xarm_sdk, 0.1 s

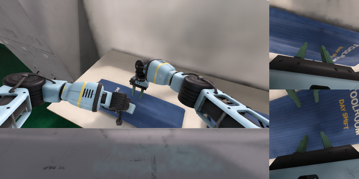R 495 -15 856, -33 16 -93, 43 90 0, 44. L 392 38 856, 32 -15 -93, 42 91 0, 44. Base. Head 0 52. Camera 92 0 1432, 62 0 -79, 0 -100 0
right.set_servo_cartesian([494.9, -15.4, 855.7, 179.7, -21.3, 154.4])
right.set_gripper_position(336)
left.set_servo_cartesian([391.5, 37.9, 855.9, -179.9, 20.9, 155.2])
left.set_gripper_position(343)
base.move(0.0, 0.0, 0.0)
head.move(0.0, 52.0)

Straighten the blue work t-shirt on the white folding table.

right.set_servo_cartesian([494.4, -15.0, 852.2, 179.7, -21.3, 154.3])
left.set_servo_cartesian([391.0, 37.9, 852.4, -179.9, 20.9, 155.3])
base.move(0.0, 0.3, 0.0)
